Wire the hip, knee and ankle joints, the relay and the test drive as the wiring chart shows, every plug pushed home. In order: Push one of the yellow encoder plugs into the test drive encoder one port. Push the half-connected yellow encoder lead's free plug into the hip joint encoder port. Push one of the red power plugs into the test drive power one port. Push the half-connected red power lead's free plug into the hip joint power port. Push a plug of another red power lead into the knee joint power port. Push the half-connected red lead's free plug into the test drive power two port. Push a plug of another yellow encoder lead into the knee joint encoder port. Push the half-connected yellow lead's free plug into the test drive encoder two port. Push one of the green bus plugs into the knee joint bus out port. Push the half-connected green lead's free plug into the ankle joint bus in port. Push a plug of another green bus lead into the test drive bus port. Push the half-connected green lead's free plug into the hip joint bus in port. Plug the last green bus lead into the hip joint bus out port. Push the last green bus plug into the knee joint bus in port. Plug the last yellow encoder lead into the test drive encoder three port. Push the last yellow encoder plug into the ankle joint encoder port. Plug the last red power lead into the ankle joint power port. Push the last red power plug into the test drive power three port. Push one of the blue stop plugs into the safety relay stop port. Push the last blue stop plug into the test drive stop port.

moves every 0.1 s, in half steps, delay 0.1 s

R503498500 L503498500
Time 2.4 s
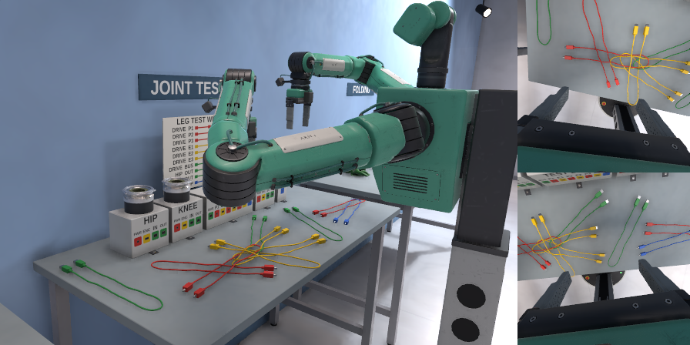C513 R533541607500600500554500584110e604488665 L485559516501600500554500584110e486543431

B501500494
B505500479
B510500461
B513500448
B514500444
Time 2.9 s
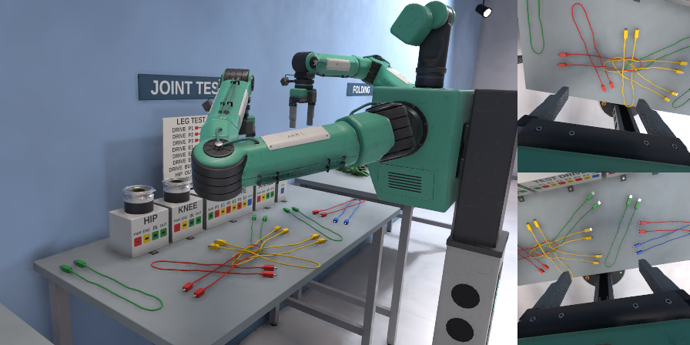C513 R538540614500600501560499580110e611488667 L482559527501600500560499580110e479543440

B513500449
B509500464
B504500483
hold
hold
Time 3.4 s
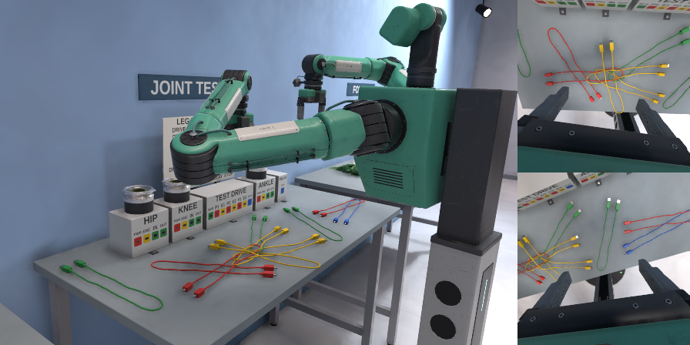C513 R547541628500600500570500571110e628488670 L481559549501600500570500572110e465543465

hold
hold
hold
hold
hold
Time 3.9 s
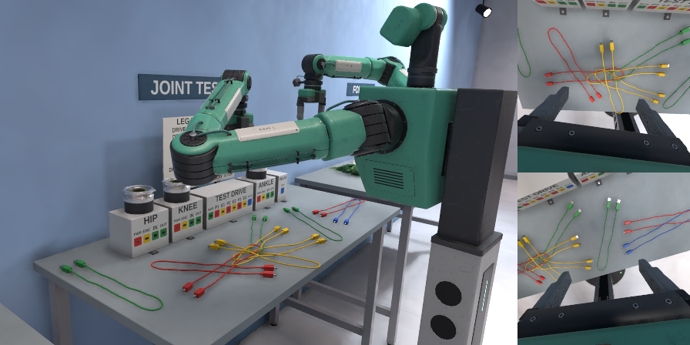C513 R547541628500600500570500571110e628488670 L481559548501600500570500572110e465543465

L500514503503498503460e501496493
L496534510504494504460e502488483
L493560516506490508460e504486476
L489580523509486511460e505502480
L486598526512484514471
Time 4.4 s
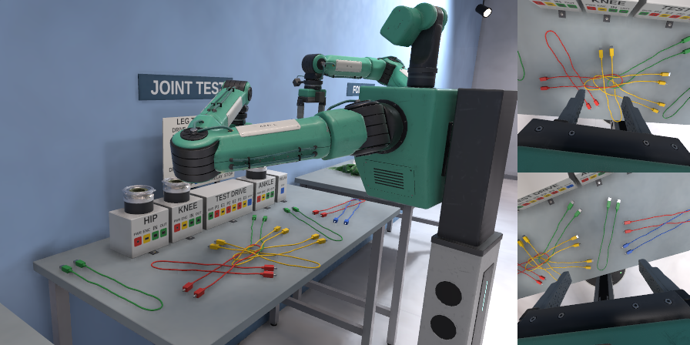C513 R547541627500600500570500571110e628488670 L479571552495600504565500576039e466541461

L485608530513482515500
L484614531513482518500
L484614531512482520500
L484614529512482520500
L484614529512480520500
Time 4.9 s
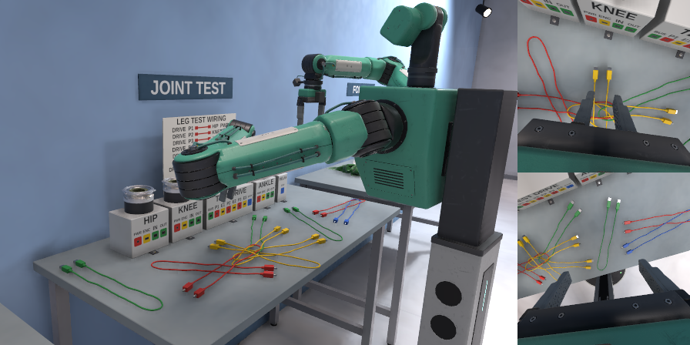C513 R547541627500600500570500571110e628488670 L475598559481597511553500585031e468550461

L485604527510482518500
L488590522507486515500
L492564517506490511500
L495540511506492508500
L499520504
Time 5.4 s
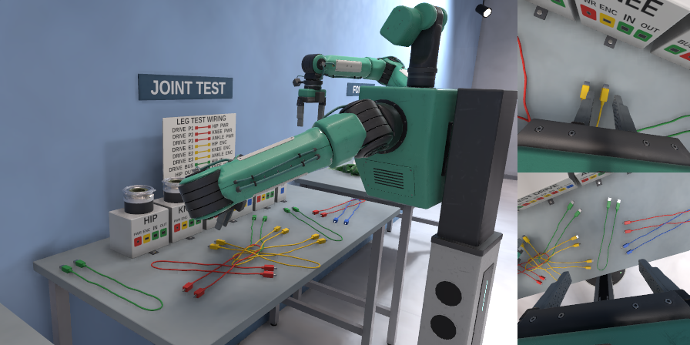C513 R547541627500600500570500571110e628488670 L471621565467593515541500591031e470563465

hold
hold
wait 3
L504496501
hold
hold
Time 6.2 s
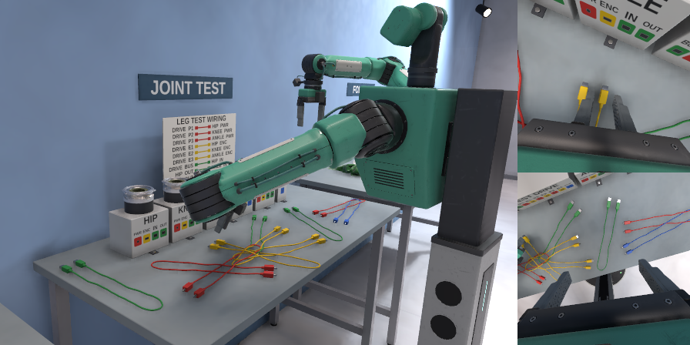C513 R547541627500600500570500571110e628488670 L471622565466593515540500592031e471565465

hold
L504510498499504499500
L504524498497508497500
L504540498498508496500
L503546500498506496500
L503540500
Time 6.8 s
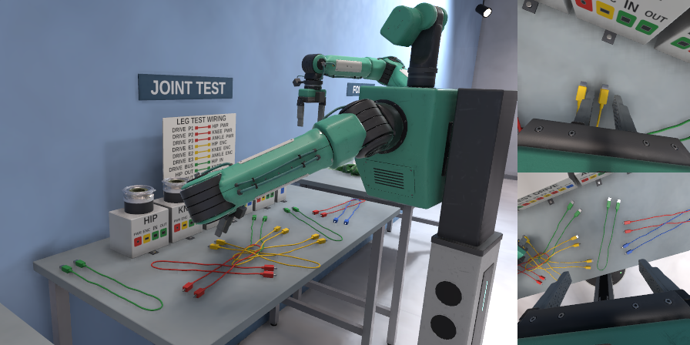C513 R547541627500600500570500571110e628488670 L471629565469594515544500590031e472567465

L503528500500502500500
hold
L503502500
hold
hold
L501498499500500500470
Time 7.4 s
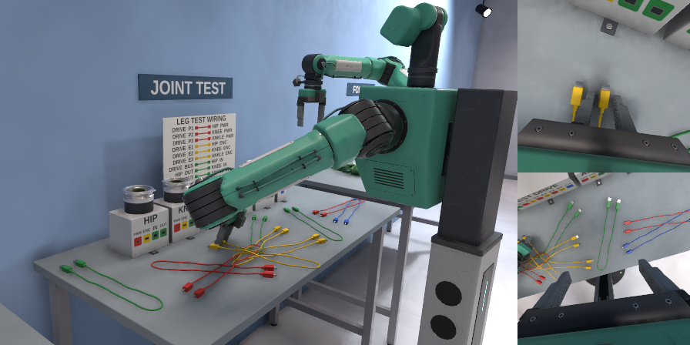C513 R547541627500600500570500571110e628488670 L471634565469594516545500589031e473569466

hold
hold
hold
L503494500
L503478500
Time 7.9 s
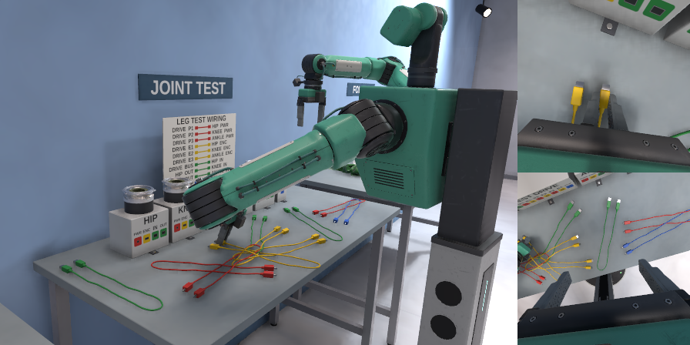C513 R547541627500600500570500571110e628488670 L471634565469594516545500589014e473568465

L503456503
L510428515500502500500
L519412535500504500500
L537430571500510503500e483500578
L552462602500514503500e490518612
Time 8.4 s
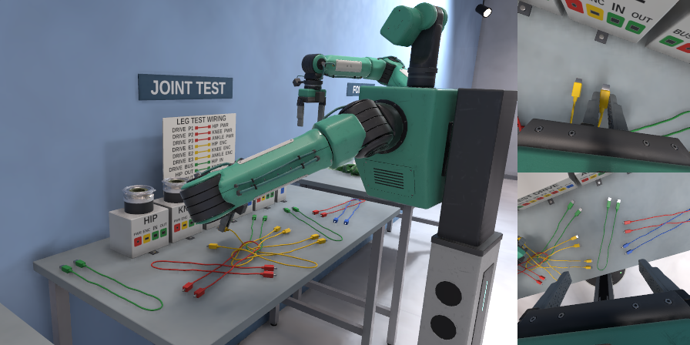C513 R547540627500600500570499571110e628488670 L474619570470594516547500588014e470566473

L559486620500516503500e500530627
L557502620503516503500e510530623
L529522605503512503500
L498538581501508501500
L477536553
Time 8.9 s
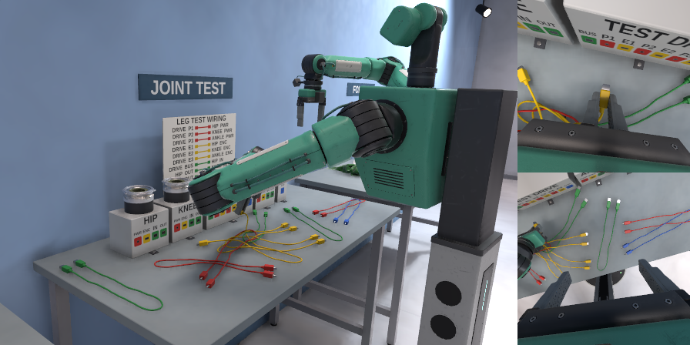C513 R547541628500600500570500571110e628488670 L485618597470593520557501582014e471572498

L472524529503502500500
L480512512
hold
hold
hold
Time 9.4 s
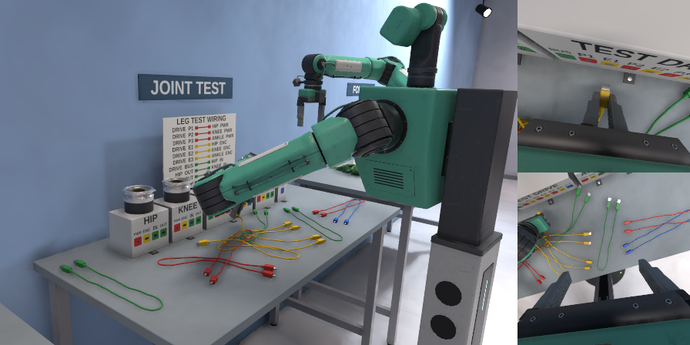C513 R547541627500600500570500571110e628488670 L480624605470593522559500581014e472574503

hold
L489496506497498500500
L479494513496498499500
L476494516
L478498515
L482498513
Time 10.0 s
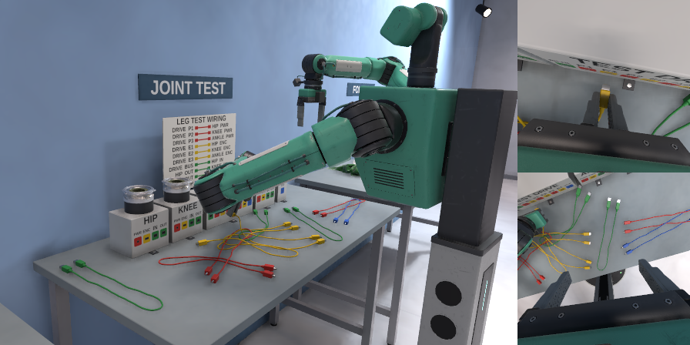C513 R547541628500600500570500571110e628488670 L476624608471594520559501581014e472573505

L485496510
L489496509
L492498506
L490500507
L487500507
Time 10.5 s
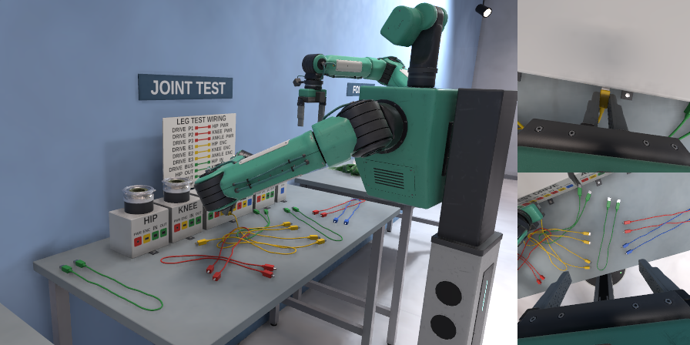C513 R547540627500600500570500571110e628488670 L473624610471594520559501581014e472572507

L486500509
L486500509e497492509
L489500506
hold
L492500503
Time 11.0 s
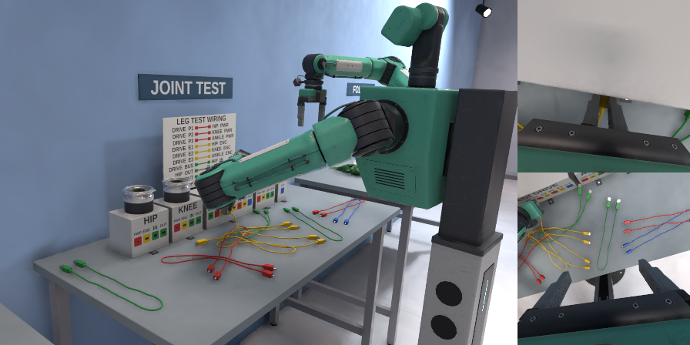C513 R547540627500600500570500571110e628488670 L472624611471594519559501581014e472571509

L493500502
L497500500
L499500499
hold
hold
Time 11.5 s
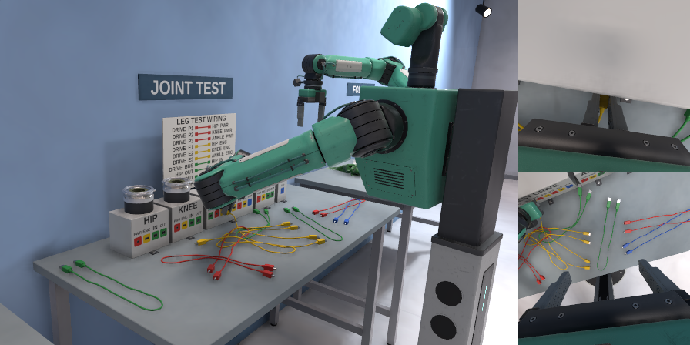C513 R547541628500600500570500571110e628488670 L472624611471594520559501581014e472571508

hold
L501498499
hold
hold
hold
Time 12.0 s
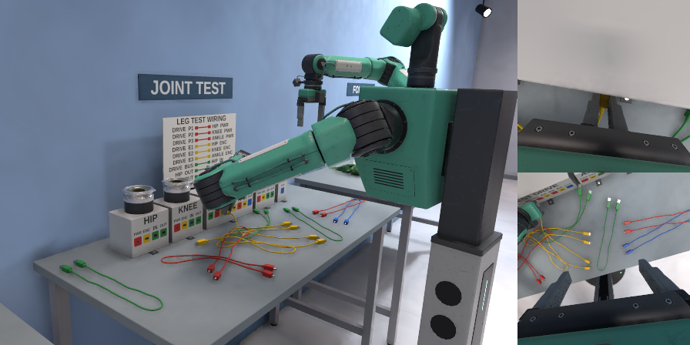C513 R547541628500600500570500571110e628488670 L472624611471593520559501581014e472571508

L501498499500500500514
L501498499500500500508
hold
L504484496
L508468491
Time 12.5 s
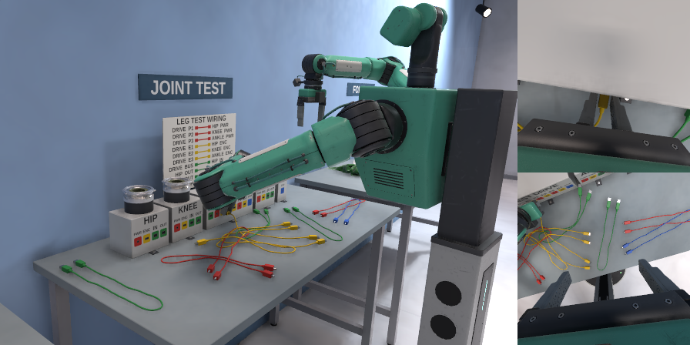C513 R547541628500600500570500571110e628488670 L472624611471593520559501581022e472571508

L518450478500494500500
L526442458500486500500
L507458432501464501500
L475486410501440501500e495502453
L455506399501424501500e497506448
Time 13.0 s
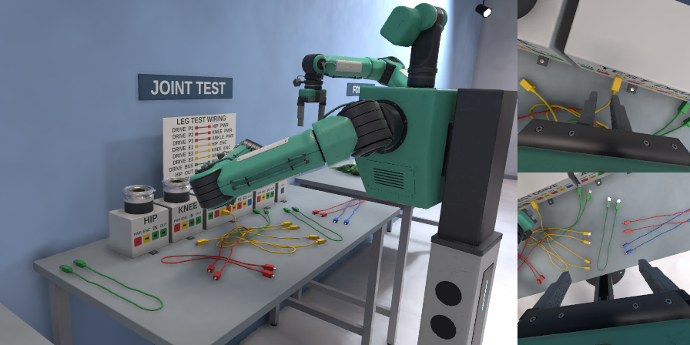C513 R547540627500600500570500571110e628488670 L473613598466593513537501593022e470569500

L448512398501420501500
L450514396499420501500
L452512399499422501500
L455514408500428503500
L461522419500436503500e505506460
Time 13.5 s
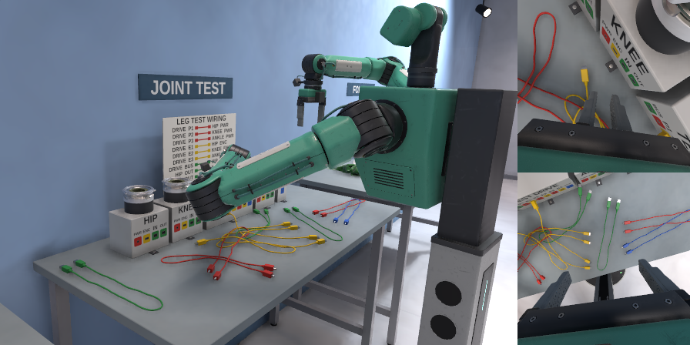C513 R547541627500600500570500571110e628488670 L460617572465593488467500595022e471572486

L475528443499456501500
L488530469500478500500
L497520492500492500500
L501508499
hold
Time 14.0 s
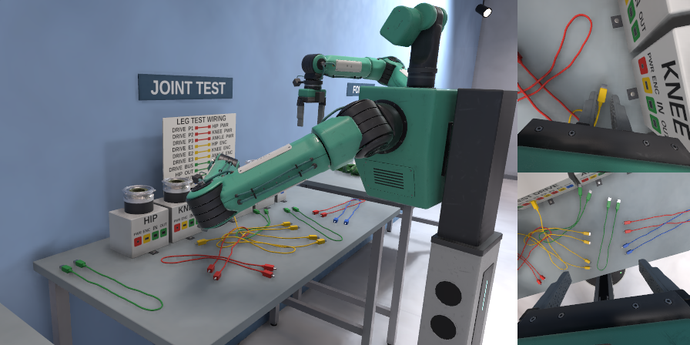C513 R547541627500600500570500571110e628488670 L456623564468593480448500585022e472574481

hold
L501508499504504496507
L501522499507506490500
L500538497508508486500
L500544497508506488500
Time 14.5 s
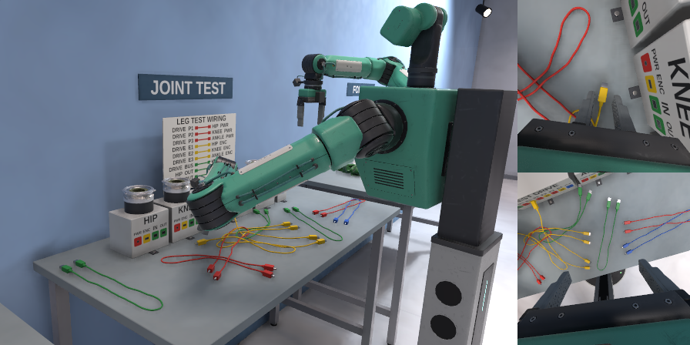C513 R547541627500600500570500571110e628488670 L456627564473595485451500587029e473575479

L501540496504504493500
L501528499
L503514500
hold
L503498500
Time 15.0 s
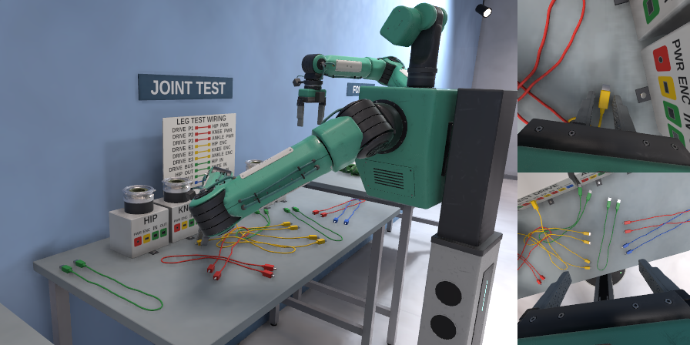C513 R547541627500600500570500571110e628488670 L456634564476596487452500588029e474577478

hold
L501498499500500500471
hold
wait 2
L503494500
L503478500
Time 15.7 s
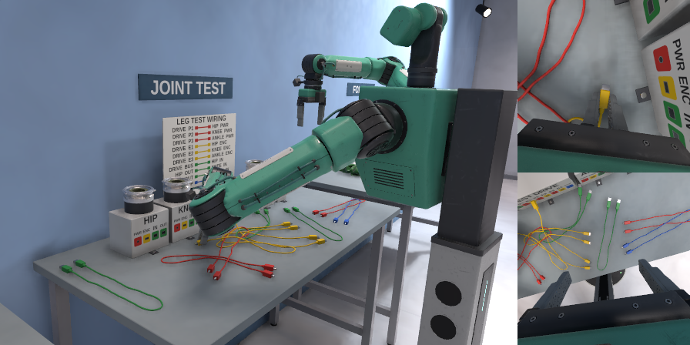C513 R547541627500600500570500571110e628488670 L456634564476596487452500588014e474577477

L501456499500502500500
L494428489501510501500e484466488
L487412473500522503500e481452468
L469428446499548504500e486440431
L459462422497570506500
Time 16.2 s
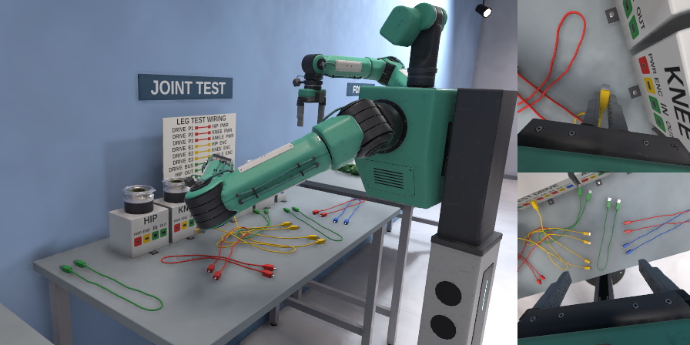C513 R547541627500600500570500571110e628488670 L454621561474596489460499591014e472570474

L448484409497580509500
L450494408499584507500
L450498411500584508500
L449502418503582508500
L444520449502564507500
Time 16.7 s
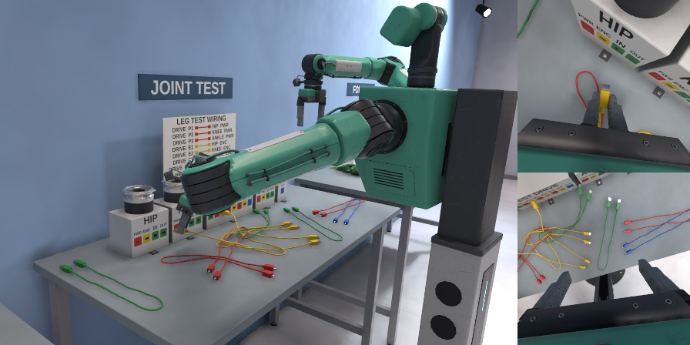C513 R547540627500600500570500571110e628488670 L440616537467594513536500593014e478547437

L440538482502542504500
L452538507500520503500
L468524516
L485508513
L497500506500500500500
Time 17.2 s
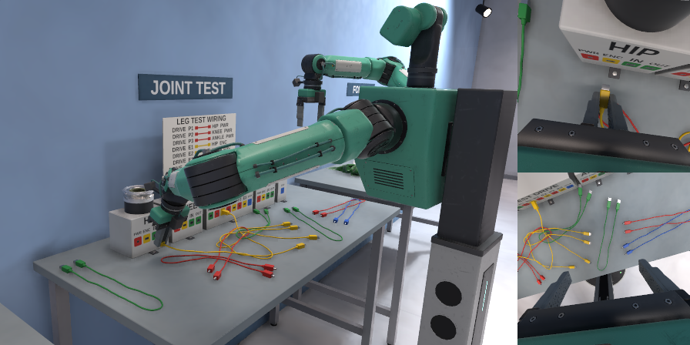C513 R546541628501600500570499571110e628488670 L428624534469593522559500581014e478548438

hold
L503496500
hold
hold
hold
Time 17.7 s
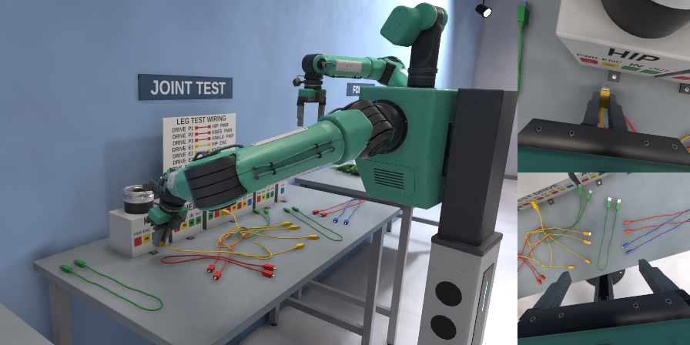C513 R547541627500600500570499571110e628488670 L427624535470593522559500581014e478549438

hold
hold
L493496507500502500500
L483496515500502497500
L481496517
L482498516
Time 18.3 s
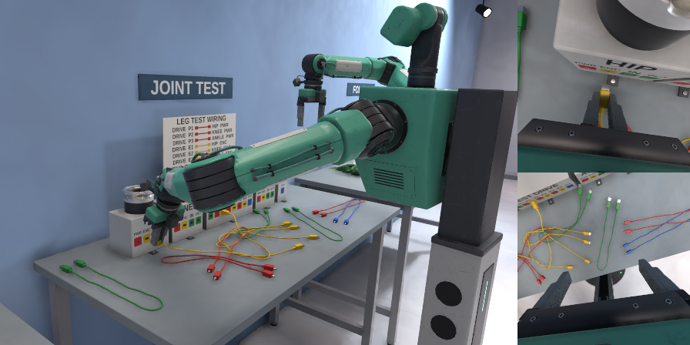C513 R547540627500600500570499571110e628488670 L425624537471593523560499580014e477550440

L483496515
L486496512
L490496507
L493498507e493500513
L493498507
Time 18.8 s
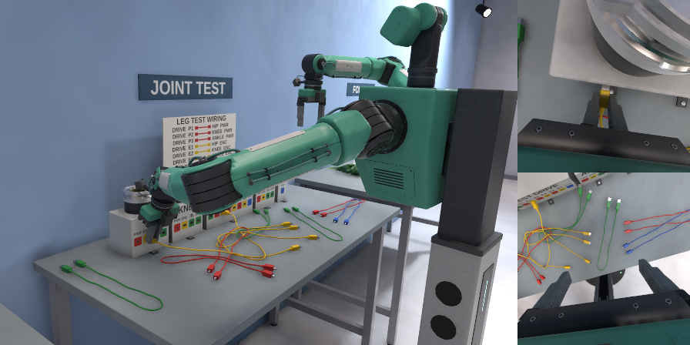C513 R547540627500600500570499571110e628488670 L421624540471593523560499580014e475553444

L490498510
L488498510
L488498510
hold
L493498507
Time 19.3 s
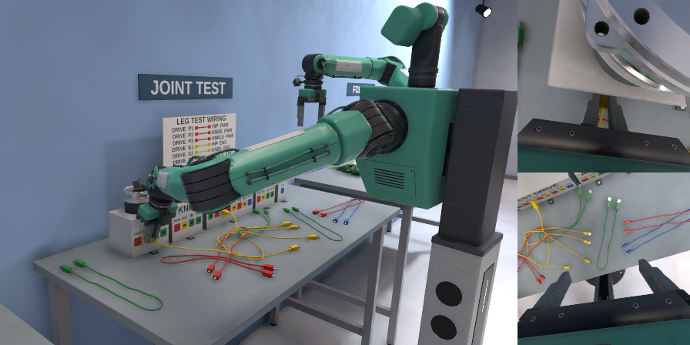C513 R547540627500600500570500571110e628488670 L419624541472593522560499580014e474553446

L496498504502500504500
L497498503
L500498500
L503498500
hold
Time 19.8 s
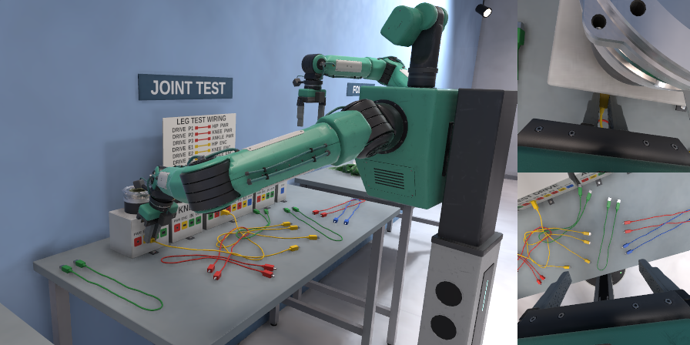C513 R547541627500600500570499571110e628488670 L419624541471593522560500580014e474553446

hold
L501498501500500500515
L501498501500500500508
hold
hold
hold
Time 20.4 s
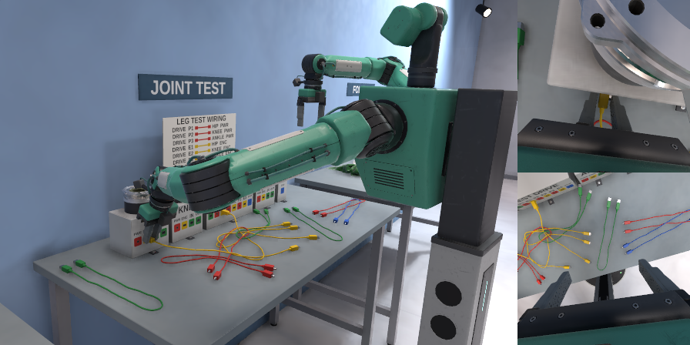C513 R547541627500600500570499571110e628488670 L419624541471593522560500580022e474553446

hold
L506486497
L511470494
L525452485500504500500
L546440475500512500500
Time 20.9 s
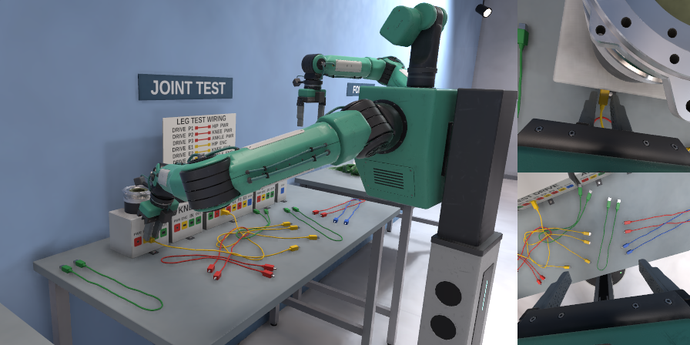C513 R547541627500600500570499571110e628488670 L421619540471593523560500580022e475550443

L567450470500534500500
L584474475500564500500
L591496480499584499500
L592504482499592499500
L592506482499594499500
